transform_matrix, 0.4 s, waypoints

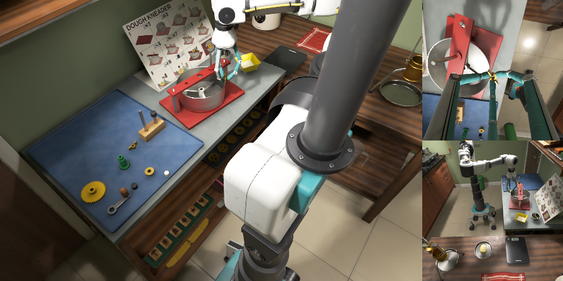R 457 -417 993, 0 1 -100, -93 36 0, 12, tips 0 -12 199, 12 7 199, -9 6 199. Base. Camera -73 263 1677, 43 -47 -78, -77 -63 -5
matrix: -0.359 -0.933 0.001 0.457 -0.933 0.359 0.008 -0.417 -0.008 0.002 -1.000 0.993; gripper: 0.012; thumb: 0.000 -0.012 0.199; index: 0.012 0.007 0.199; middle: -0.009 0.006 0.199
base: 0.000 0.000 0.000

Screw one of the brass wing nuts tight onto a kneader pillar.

matrix: -0.058 -0.998 0.001 0.520 -0.998 0.058 0.002 -0.493 -0.002 -0.001 -1.000 1.023; gripper: 0.000; thumb: 0.000 0.001 0.194; index: -0.004 -0.005 0.192; middle: 0.007 -0.006 0.192
